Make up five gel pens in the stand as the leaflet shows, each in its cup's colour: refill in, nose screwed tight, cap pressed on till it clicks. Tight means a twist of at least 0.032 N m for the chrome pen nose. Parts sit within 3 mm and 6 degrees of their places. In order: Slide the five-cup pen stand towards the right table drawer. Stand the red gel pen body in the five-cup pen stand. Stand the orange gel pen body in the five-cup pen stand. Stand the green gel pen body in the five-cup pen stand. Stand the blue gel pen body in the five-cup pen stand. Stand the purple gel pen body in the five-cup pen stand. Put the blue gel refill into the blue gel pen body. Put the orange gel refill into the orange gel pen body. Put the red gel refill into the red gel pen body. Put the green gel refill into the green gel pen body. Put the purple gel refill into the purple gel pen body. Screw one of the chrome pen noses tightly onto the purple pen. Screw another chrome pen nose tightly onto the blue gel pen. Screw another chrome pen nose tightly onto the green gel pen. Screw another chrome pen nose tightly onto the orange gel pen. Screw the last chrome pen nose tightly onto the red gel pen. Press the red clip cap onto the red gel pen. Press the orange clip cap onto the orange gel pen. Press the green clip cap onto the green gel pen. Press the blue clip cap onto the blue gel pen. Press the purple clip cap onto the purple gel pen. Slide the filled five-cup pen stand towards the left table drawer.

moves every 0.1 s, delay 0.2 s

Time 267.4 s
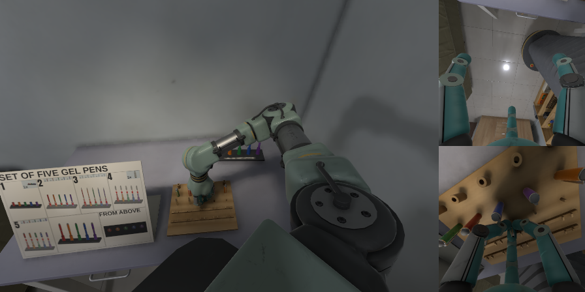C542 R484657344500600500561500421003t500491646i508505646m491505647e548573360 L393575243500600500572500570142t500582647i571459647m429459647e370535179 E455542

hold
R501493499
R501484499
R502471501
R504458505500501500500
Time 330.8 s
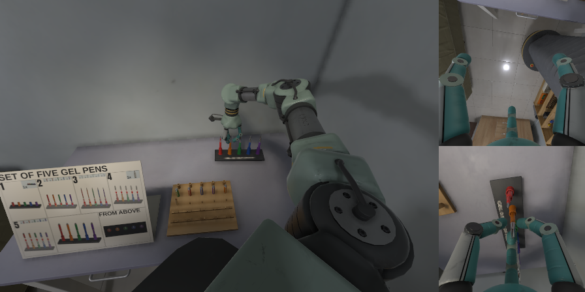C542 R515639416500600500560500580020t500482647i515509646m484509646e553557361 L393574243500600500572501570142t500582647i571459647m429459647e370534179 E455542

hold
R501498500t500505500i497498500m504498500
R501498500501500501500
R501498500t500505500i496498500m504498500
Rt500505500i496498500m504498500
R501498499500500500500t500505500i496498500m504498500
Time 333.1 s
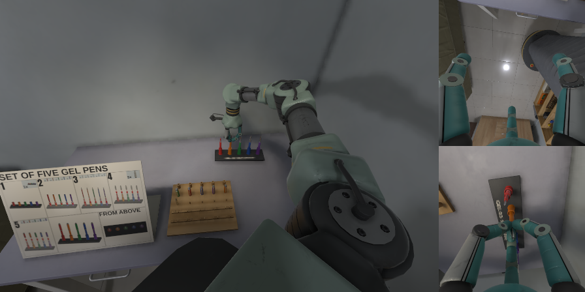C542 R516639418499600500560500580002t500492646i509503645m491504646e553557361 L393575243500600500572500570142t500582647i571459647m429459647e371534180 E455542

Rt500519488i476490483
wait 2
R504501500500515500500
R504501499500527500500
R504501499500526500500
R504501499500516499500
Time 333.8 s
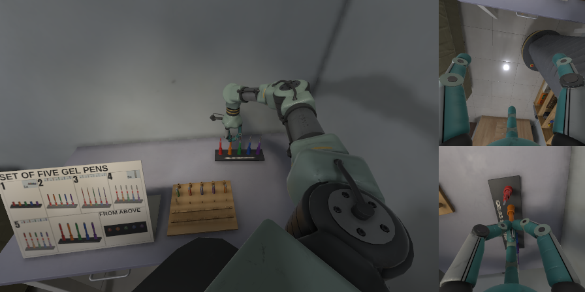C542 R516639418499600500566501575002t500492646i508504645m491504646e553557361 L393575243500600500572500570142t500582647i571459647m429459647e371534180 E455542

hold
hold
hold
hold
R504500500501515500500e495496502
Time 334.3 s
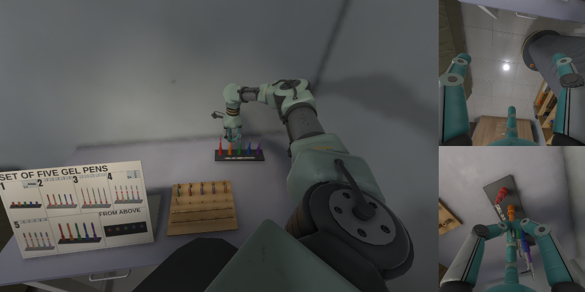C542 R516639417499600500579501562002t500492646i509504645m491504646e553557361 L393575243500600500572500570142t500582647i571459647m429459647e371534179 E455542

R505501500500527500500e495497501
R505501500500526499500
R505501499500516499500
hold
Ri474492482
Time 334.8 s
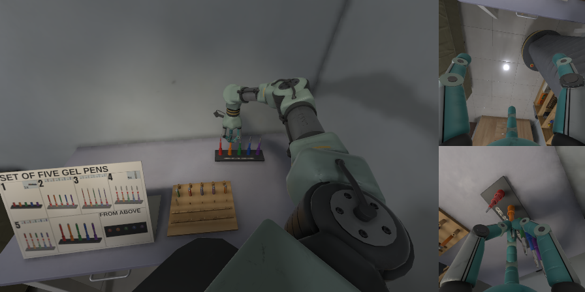C542 R516640417499600500591501541002t500492646i509503645m492505645e552556361 L393575243500600500572500570142t500582647i571459647m429459647e371535179 E455542

hold
hold
R505501500500515500500
R505501500500527500500
R505501500500526499500i473494482
R505501499500516499500
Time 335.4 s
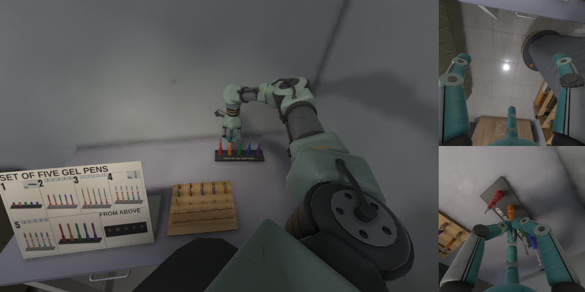C542 R516640417499600500595501532002t500492646i510502645m492505645e552556361 L393575243500600500572500570142t500582647i571459647m429459647e371535179 E455542

Rm522484481
hold
hold
Ri473495482m522483482
R505501499500508499500
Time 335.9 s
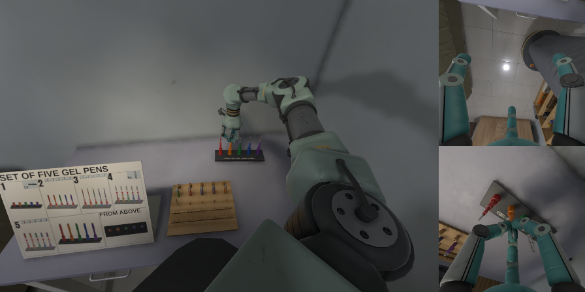C542 R516640417499600500599501514002t500492646i509502645m493506645e552555361 L393575243500600500572500570142t500582647i571459647m429459647e371535179 E455542

R505501499500522499500
R505501498500527499500
R505501498500521499500
hold
Ri472496482
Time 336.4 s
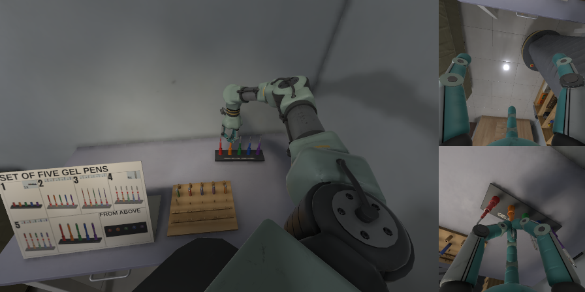C542 R516640417499600500600501493002t500492646i509503645m492505645e552555361 L393575243500600500572500570142t500582647i571459647m429459647e371535179 E455542

R505501499
hold
hold
R508503499500505499500m522483481
R510505499500509499500
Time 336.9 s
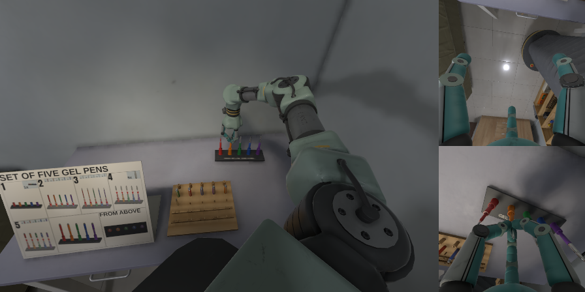C542 R516640417499600500599501488002t500492646i509503645m492505645e552555361 L393575243500600500572500570142t500582647i571459647m429459647e371535179 E455542

R510505499500513499500
R509505498500513499500
R509505499500510499500
hold
hold
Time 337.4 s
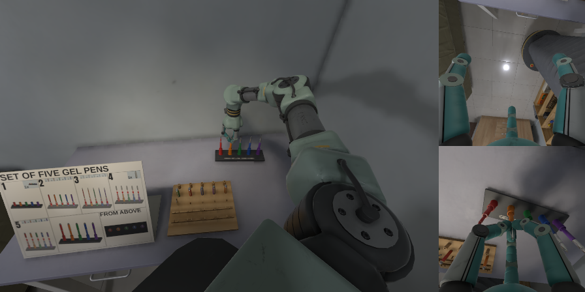C542 R517640417499600500597501475002t500491646i508504645m492504645e553554361 L393575243500600500572500570142t500582647i571459647m429459647e371535180 E455542

Ri478491484m522486483
Ri495485493m519494487
hold
Rt500493502i517503509m492508505
R508501500t500489501i522507508m488511504
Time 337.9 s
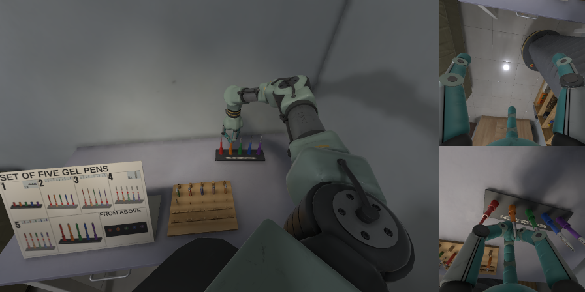C542 R517641417499600500596501472001t500493645i491507638m494496642e553555361 L393575243500600500572500570142t500582647i571459647m429459647e371535179 E455542

R507501500t500490501m489511504
R503499499t500493500i515500503m494509502
Ri507498501
R498496498
R497496498t500501500i501499500
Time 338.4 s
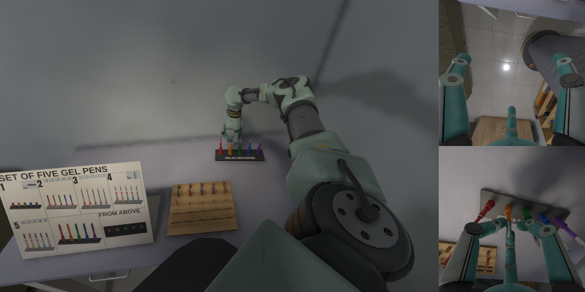C542 R518641417500600500596500472021t500480647i514511646m484507646e552555361 L393575243499600500572501570142t500582647i571459647m429459647e370535179 E455542

R496495498
Rt500502500
R498496498
R498496498500498500500
R498497498500480500500e495501501
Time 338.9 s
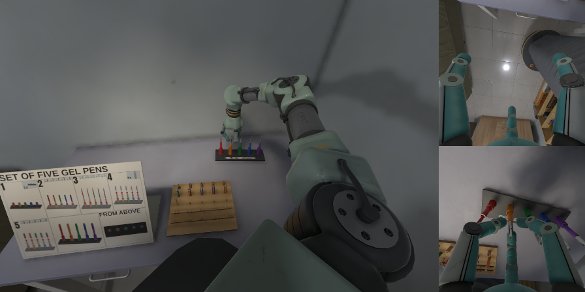C542 R517640417500600500596500472021t500481647i516509646m484509646e552554361 L393575243500600500572501570142t500582647i571459647m429459647e370535179 E455542

R499497499500458500500
R500498499500441500500
R501498499500434500500
R501499498500432500500
R500498498500433500500e499506500
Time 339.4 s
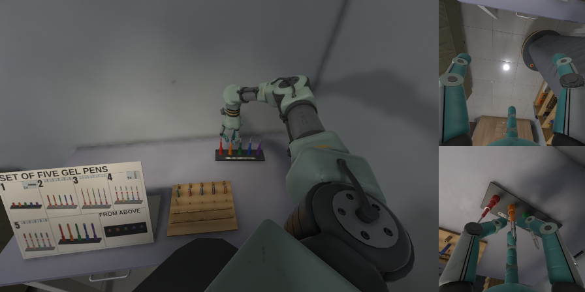C542 R516640417500600500598500519021t500482647i516509646m484509646e553556361 L393575243500600500572501570142t500582647i571459647m429459647e370535179 E455542

R500499498500451500500
R500498499500472500500
hold
hold
hold
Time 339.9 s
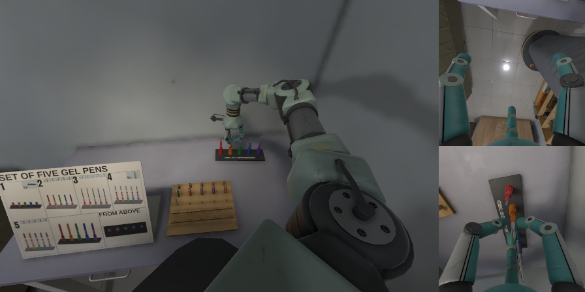C542 R516640417500600500561500579021t500482647i516509646m484509646e553557361 L393575243499600500572501570142t500582647i571459647m429459647e370535179 E455542

hold
R499497499t500505500i496498500m504498500
R498496500
R498495500t500505500i496498500
R499496500t500505500i496498500m504498500
Rt500505500i496498500m504498500
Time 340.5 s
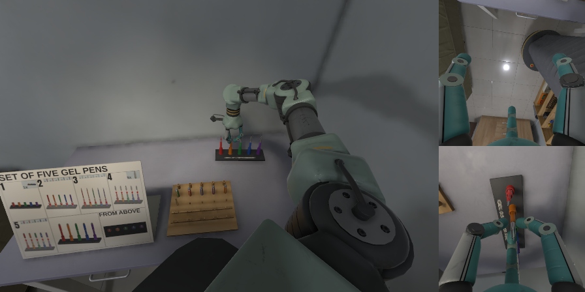C542 R516639417500600500560500580014t500486647i513508646m487507646e553557361 L393575243499600500572501570142t500582647i571459647m429459647e370535179 E455542

Rt500505500i496498500m504498500
Rt500505500i496497500m504497500
Rt500503498i496497497m504497497
Rt500508495i489493493m511493493
Rt500513492i483490488m517490488
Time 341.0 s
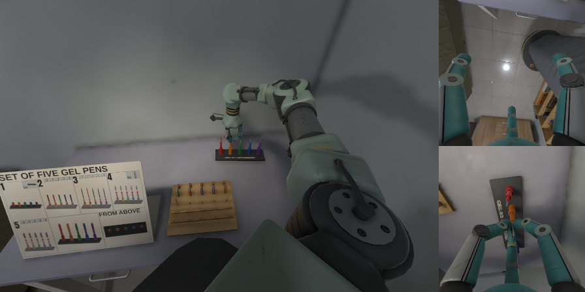C542 R516639417500600500560500580006t500491648i510506648m490506648e552557361 L393575243499600500572501570142t500582647i571459647m429459647e370535179 E455542

Rt500513492
hold
hold
Rm517491489
Rt500517490i477488483m523488483
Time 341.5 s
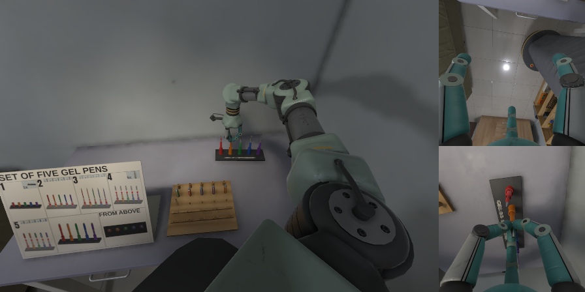C542 R516639417500600500560500580003t500492646i509505646m491505646e552557361 L393575243500600500572501570142t500582647i571459647m429459647e370535179 E455542

R501500499t500518488i475487481m525487481
R502501500t500518489
R503501501
R503501502
hold
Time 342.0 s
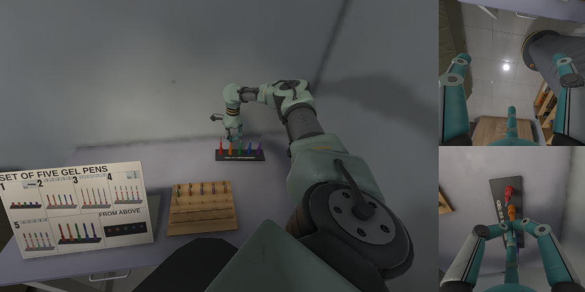C542 R516639418500600500560500580002t500493645i509504646m491504646e552557361 L393575243499600500572501570142t500582647i571459647m429459647e370535179 E455542

hold
hold
R503501500501515500500i475489482m526489481
R504501499501527500500
R504501499500526499500
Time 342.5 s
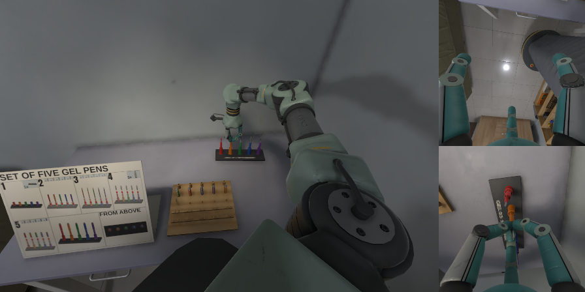C542 R516639418500600500563500578002t500493645i509504645m491504646e552558361 L393575243500600500572500570142t500582647i571459647m429459647e370535180 E455542

R504501500500516499500
hold
hold
hold
Ri474491482
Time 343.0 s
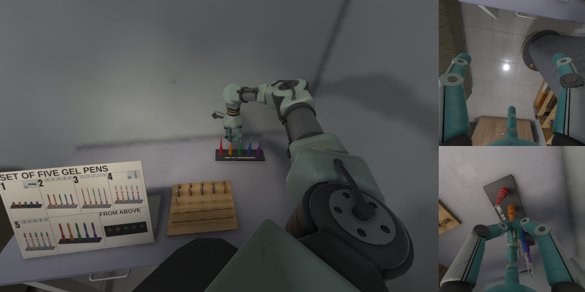C542 R516639418500600500579500561002t500493645i510503645m492506645e552557361 L393575243500600500572500570142t500582647i571459647m429459647e370535180 E455542

R504501500500508500500
R504501499500522500500
R504501499500527500500
R504501499500520500500i473492482m523485482
hold
R504501499500504499500i471495482
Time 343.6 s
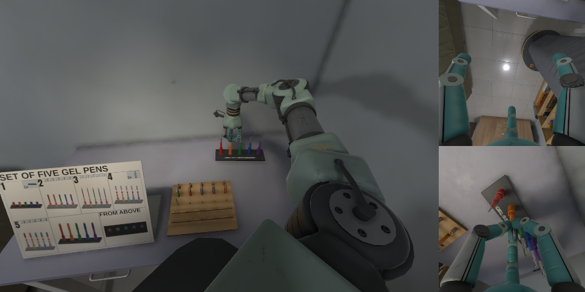C542 R516639418500600500591500542002t500493645i510502645m493507645e552556361 L393575243500600500572500570142t500582647i571459647m429459647e371535180 E455542

hold
hold
hold
R504501499500515500500m522484482
R505500499500527500500e496496501
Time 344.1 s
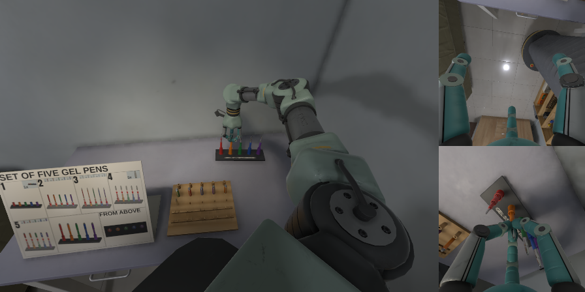C542 R516639418500600500592500539002t500493645i510503646m493506645e552556361 L393575243500600500572500570142t500582647i571459647m429459647e371535179 E455542

R505500499500526500500i471495481m522483481
hold
hold
hold
Rt501517489i470496481
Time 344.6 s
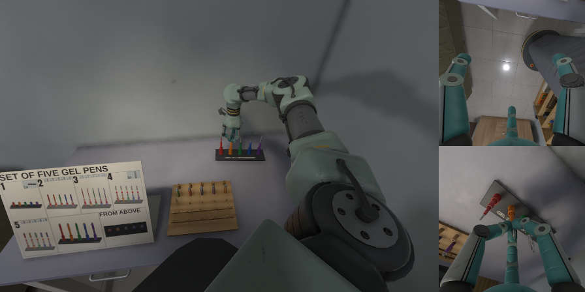C542 R516639418499600500599501514002t500493645i510503645m492506645e552555361 L393575243500600500572500570142t500582647i571459647m429459647e371535179 E455542

hold
R504501499500497499500t500509495i485495492m512491492
R503501500500489499500t500501500i500499500m501500500
R502500499500483499500t500499500i502500500m499501500
R500499499500480499500t500498500i502502500m498502500
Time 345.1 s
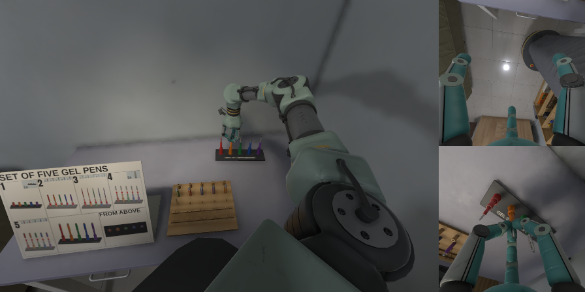C542 R516639418500600500598500518004t500491646i510503646m492505646e552555361 L393575243500600500572500570142t500582647i571459647m429459647e371535179 E455542

R499498498500484500500t500497499i503502499m497502499
R497497497t500494499i504504500m495503500
R498491496t500493500i504504501m495503501
R498481497i502503501m497502501
R499470497501496500500i500502501m498500501
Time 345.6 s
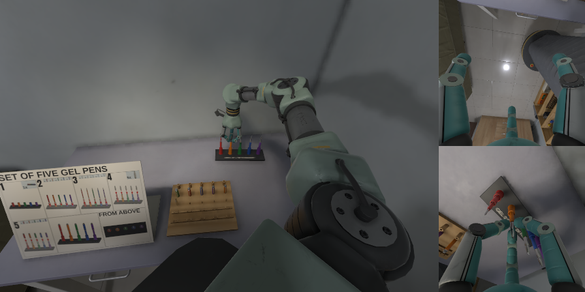C542 R516639417500600500593500537016t500485646i515507646m487508646e552555361 L393575243500600500572501570142t500582647i571459647m429459647e370535179 E455542

R497461494501491500500
R492463487500479500500i500501500
R486473478500462500500
R480486471500448499500
R477495467500439499500e503497499
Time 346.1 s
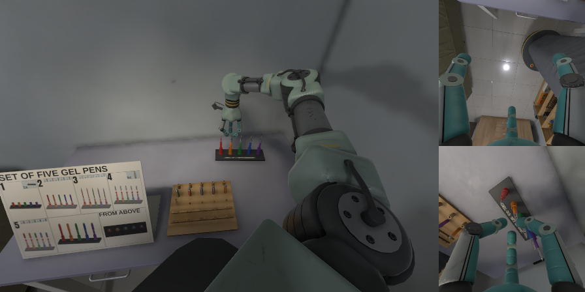C542 R513626414500600500583500555020t500482646i515509647m485509647e556549360 L393575243499600500572501570142t500582647i571459647m429459647e370535179 E455542

R475499466499436499500
R474500465499435500500
R474501464499435500500
R475502464500435500500
R475502465500435500500
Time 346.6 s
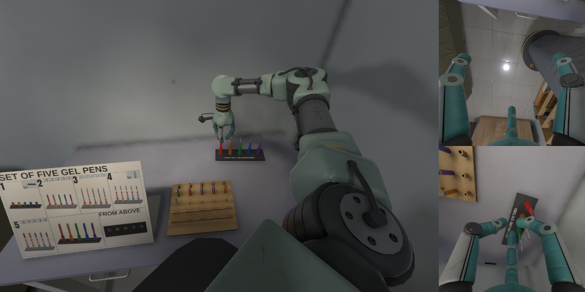C542 R503626400501600500507500600020t500482646i516509646m485509647e558549359 L393575243500600500572501570142t500582647i571459647m429459647e370535179 E455542

R475503465499435500500
R474504465499436500500
R475505465499435500500
R475505465500435500500e485505503
R475506465500435500500
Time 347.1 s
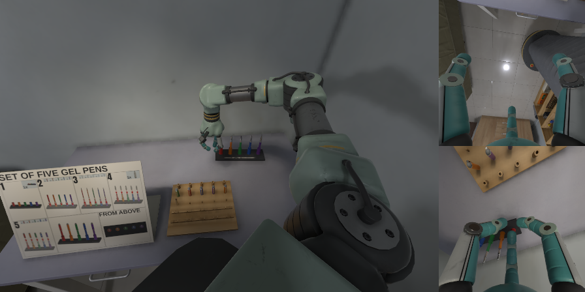C542 R492628386501600500423500564020t500482646i516509646m485509647e556553360 L393575243500600500572501570142t500582647i571459647m429459647e370535179 E455542

R475507464500435500500
R475508464499435500500
R475508465499435500500
R475508465500435500500
R475509465500435500500
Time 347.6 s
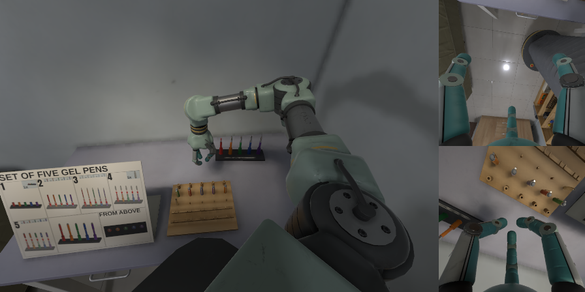C542 R481631372500600500403501475020t500482646i516509646m485509647e549556362 L393575243500600500572501570142t500582647i571459647m429459647e370535179 E455542

R475509465500435500500
R475511465500435500500
R475511465500435500500
R475512465500435500500
R475513465500435500500
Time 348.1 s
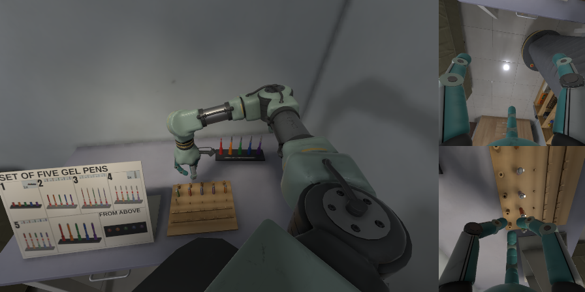C542 R470636358500600500464501407020t500482646i516509646m485509647e539562362 L393575243500600500572501570142t500582647i571459647m429459647e370535179 E455542

R476513466499437500500
R477513468499440500500
R482515474500452500500
R488519482500468500500
R495517491500483500500
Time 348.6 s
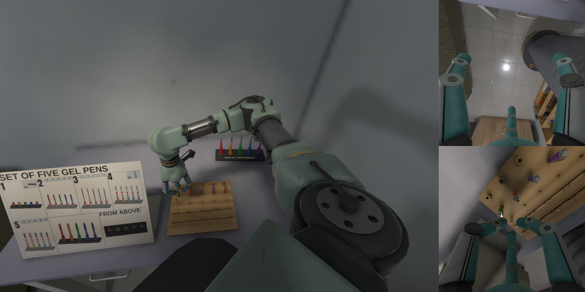C542 R460642344501600500549500413020t500482646i516509646m485509647e527570361 L393575243500600500572500570142t500582647i571459647m429459647e371535179 E455542

R499511497
R501504499500498501500
hold
hold
hold
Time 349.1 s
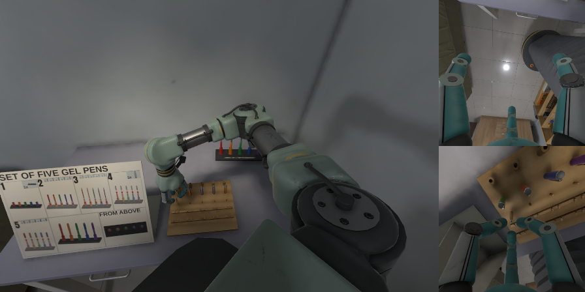C542 R459647342501600500561500421020t500482646i516509646m485509647e525574360 L393575243500600500572500570142t500582647i571459647m429459647e371535179 E455542

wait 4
R501499501
hold
hold
hold
R502505499
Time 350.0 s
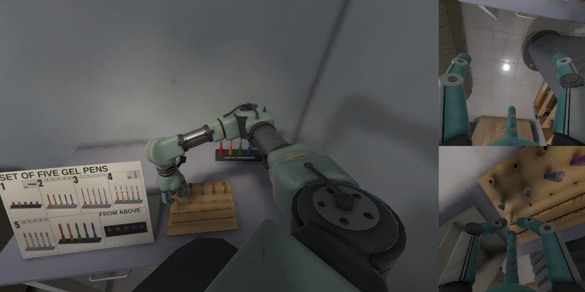C542 R459647343500600500561500421020t500482646i516509646m485509647e526574360 L393575243500600500572500570142t500582647i571459647m429459647e371535179 E455542

R502512499
R502520499
R501523499
R501522499
R501517500
R501510500
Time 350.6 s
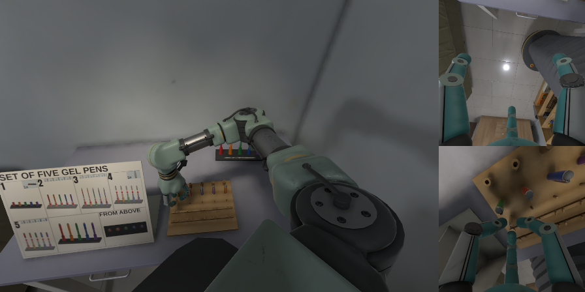C542 R459654342500600500561500421020t500482646i516509646m485509647e525579359 L393575243500600500572500570142t500582647i571459647m429459647e371535179 E455542

hold
hold
hold
Rt500503500i497498500m504498500
Rt500504500i496498500
Ri496498500m505498500
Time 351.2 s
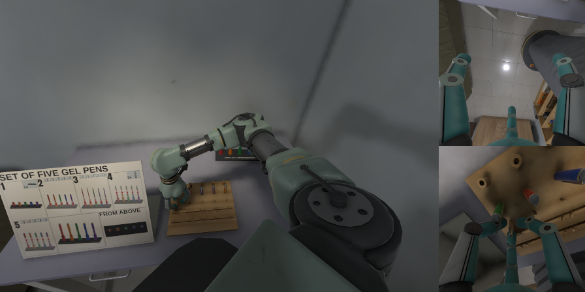C542 R459657342500600500561500421020t500482646i516509646m485509647e525581358 L393575243500600500572500570142t500582647i571459647m429459647e371535179 E455542

Rt500504501i496498500m505497500
Rt500504501i496498500m505497500
Rt500504500i496498500m505497500
Rt500501500i495497500m501499500
Rt500500499i497498500m500500499
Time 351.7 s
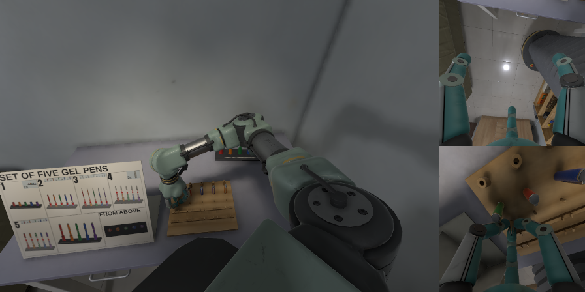C542 R459657342500600500561500421007t500488647i510506647m491506647e525581358 L393575243500600500572500570142t500582647i571459647m429459647e371535179 E455542

Rt500507497i494496496m509495495
Rt500512494i489494492m515491491
Rt500512494i489494492m515491491
hold
hold
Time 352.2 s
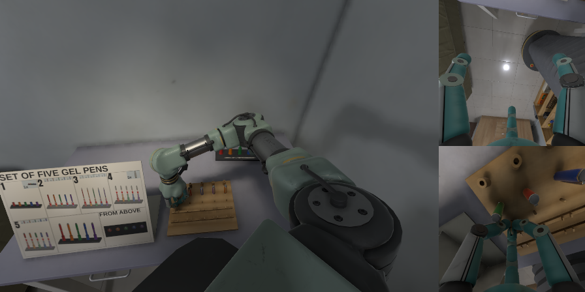C542 R459657342500600500561500421004t500489647i508505646m492505647e525581358 L393575243500600500572500570142t500582647i571459647m429459647e371535179 E455542

hold
R501497500
R501489500
R502477500
R503463503
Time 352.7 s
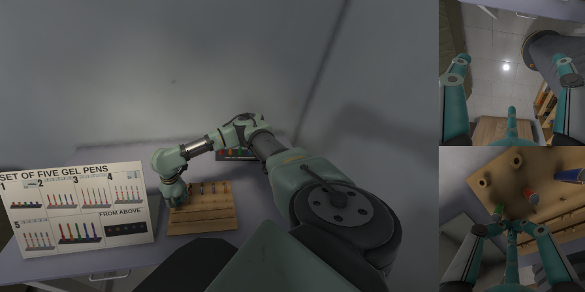C542 R459657342500600500561500421004t500489647i507505646m492505647e525580358 L393575243500600500572500570142t500582647i571459647m429459647e371535179 E455542

R507454509500501500500i490493493m513490492
R517456526500503500500
R528463543500505500500
R535470556499506500500
R538473562499506500500
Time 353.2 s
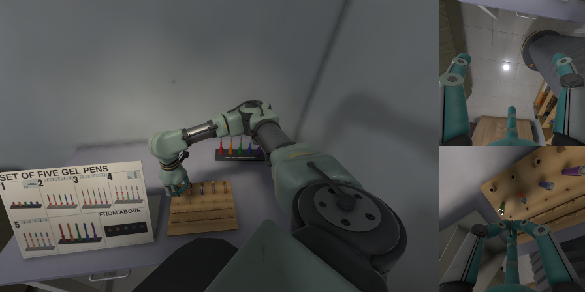C542 R464641350500600501559500419003t500489647i508504646m492505647e532570361 L393575243500600500572500570142t500582647i571459647m429459647e371535180 E455542

R539475563500506500500
R539475563500505500500
R539477563500505500500m512489492
R539477564500505500500
R538478564501505500500
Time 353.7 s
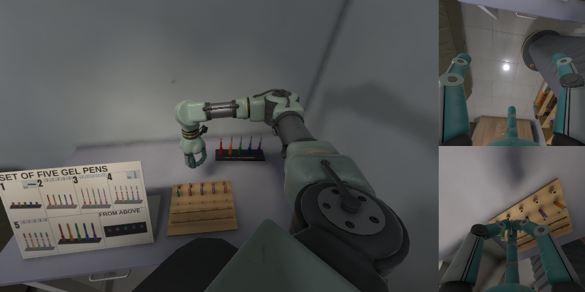C542 R479631376500600499552500415003t500489647i508504646m492505647e548563361 L393575243500600500572500570142t500582647i571459647m429459647e370535179 E455542

R538478564501505500500
R539478564501505500500e500491501
R538479563501505500500e493490502
R535483558501504500500i490494494m512490491
R530489550501503499500t500512494i488493493m514488490
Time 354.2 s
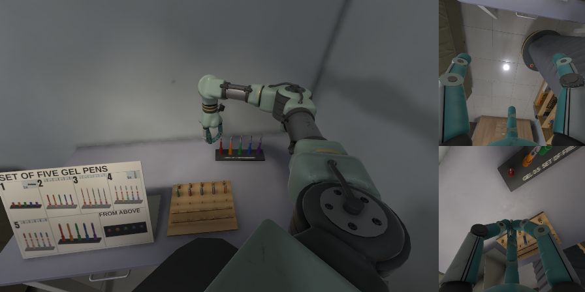C542 R495622403500600499546500411003t500489647i508504646m492505647e552560361 L393575243499600500572501570142t500582647i571459647m429459647e370535179 E455542

R520501533501502499500t500514493i486492491m516487488
R511512517t500515492i485491490m517487487
R504514505
Rt500511494i490494494m512490491
Rt500511495
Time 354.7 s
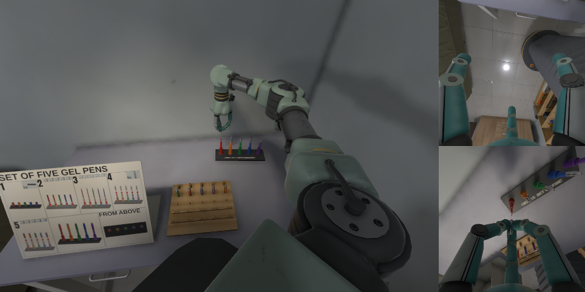C542 R504623417500600500543499410003t500489647i507504646m492504647e547560361 L393575243500600500572501570142t500582647i571459647m429459647e370535179 E455542

hold
R500499498
hold
hold
hold
hold
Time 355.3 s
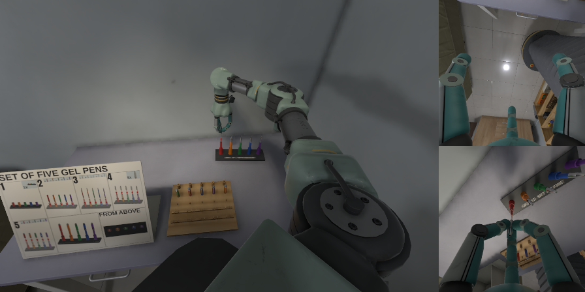C542 R504624417500600500543500410003t500489647i508504646m492504647e547561361 L393575243500600500572501570142t500582647i571459647m429459647e370535179 E455542

hold
R500498498
R500497497
Rt500512494i491494495m512489492
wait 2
R500504498
R500509498
R500514498500496501500
